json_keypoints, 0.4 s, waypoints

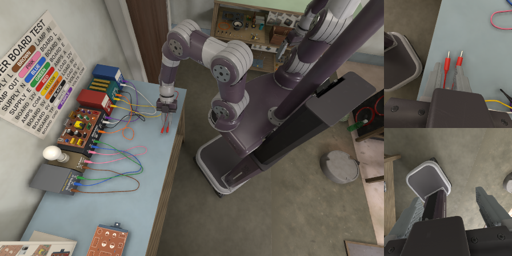R 189 -353 226, 0 0 -100, -35 -94 0, 94. L 263 357 64, -39 32 -87, 64 76 -1, 23. Base. Camera -148 513 872, 35 -27 -90, -56 -83 4
{"right": {"points": [189.2, -353.0, 345.5, 208.8, -299.8, 225.4, 169.2, -406.7, 225.7]}, "left": {"points": [309.8, 318.9, 167.6, 277.3, 373.4, 63.4, 249.4, 340.2, 63.8]}, "base": [0.0, 0.0, 0.000]}

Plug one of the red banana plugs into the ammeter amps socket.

{"right": {"points": [189.1, -353.0, 345.5, 208.8, -300.0, 225.3, 169.2, -406.9, 225.7]}, "left": {"points": [307.7, 319.4, 166.0, 274.8, 374.8, 62.4, 246.8, 341.6, 62.7]}, "base": [-0.1, 0.1, 0.000]}
